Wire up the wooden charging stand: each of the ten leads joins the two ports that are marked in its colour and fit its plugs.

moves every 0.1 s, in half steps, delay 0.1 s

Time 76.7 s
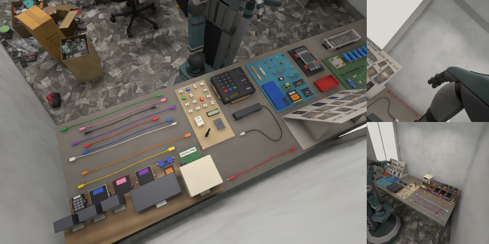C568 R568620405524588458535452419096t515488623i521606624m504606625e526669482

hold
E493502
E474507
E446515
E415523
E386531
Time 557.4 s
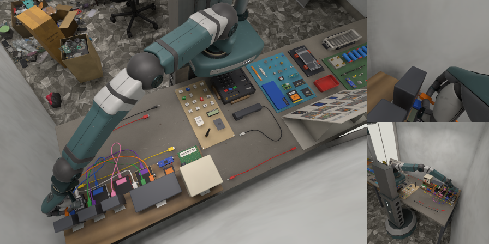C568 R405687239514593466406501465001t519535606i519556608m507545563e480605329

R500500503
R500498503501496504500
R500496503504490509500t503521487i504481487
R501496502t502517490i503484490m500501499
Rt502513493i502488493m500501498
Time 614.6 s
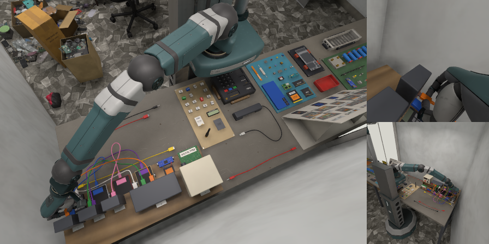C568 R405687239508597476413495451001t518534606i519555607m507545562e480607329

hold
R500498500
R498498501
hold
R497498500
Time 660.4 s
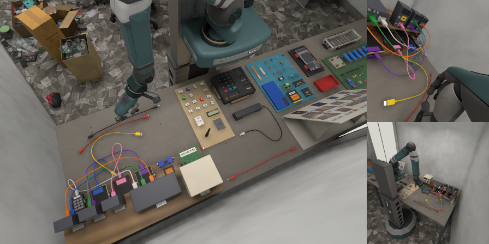C568 R446686330498600502417499445007t518531606i518563607m506543574e482547356

R416526471488524494500t500504498i501494498m500500499
R413528470486524495500t500497502i499503502m500500501
R416532468485524496500t500498501
R419536466485522496500
R424540462486520495500
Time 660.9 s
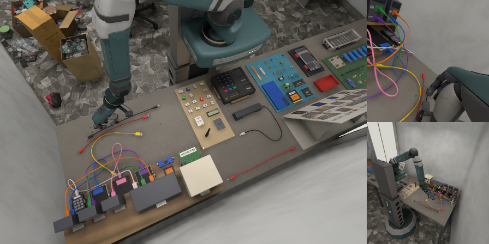C568 R424695321503599489407499464007t517531606i518563608m506543574e473560354

R427546460486520495500
R434548459486518495500
R441546462488516497500
R453538468488514497500
R464530475490512497500
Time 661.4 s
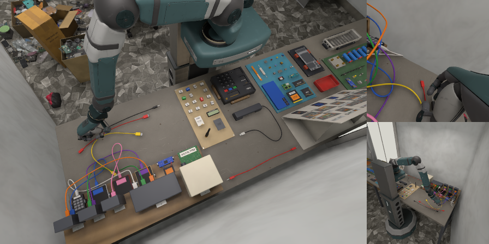C568 R407707310505597477402501480008t517531606i518564608m506543574e467578351

R479518486
hold
hold
hold
hold
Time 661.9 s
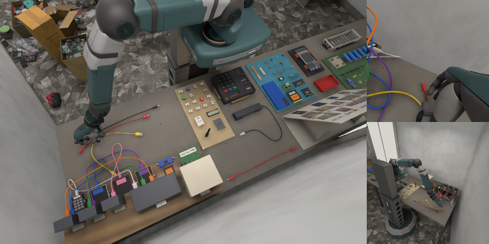C568 R404709308505597475402501482008t517531606i518564608m506543574e466582350

hold
R495518486498498501500t500501500i500499500
R489538476
R490546473500496500500
R492544479
R496536488
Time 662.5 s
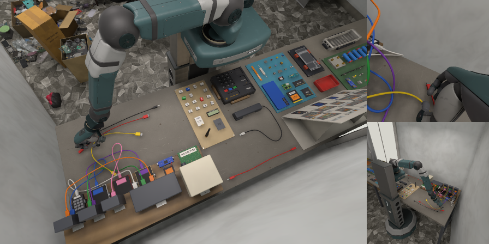C568 R402717303505597475402500480007t518532606i518563608m506543574e465592348

R498526494
R499514498
hold
hold
hold
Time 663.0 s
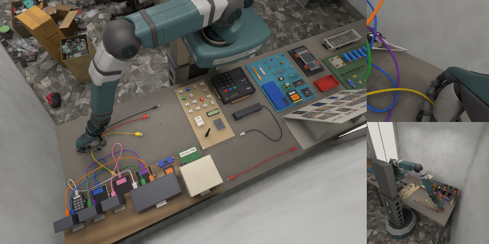C568 R402722302505597475402500480007t518532606i518563608m506543574e465596347

hold
Rt500504500i501495500
R502500499
R502502499i501495500
R500502500t500502500i500495500
Ri500495500
Rt500502500i500495500
